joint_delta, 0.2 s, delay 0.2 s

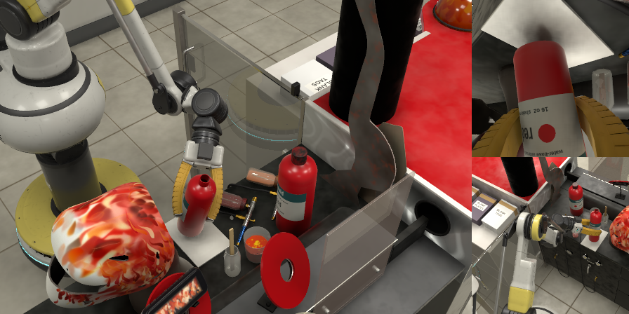R joints 70 54 155 -59 71 63, 55 -670 93, -64 -58 -49, 75 -62 -24, 54. Torso joints 10. Camera -337 -1328 1050, 43 55 -71, 78 -63 -2

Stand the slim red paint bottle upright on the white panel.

R492523540444485637490
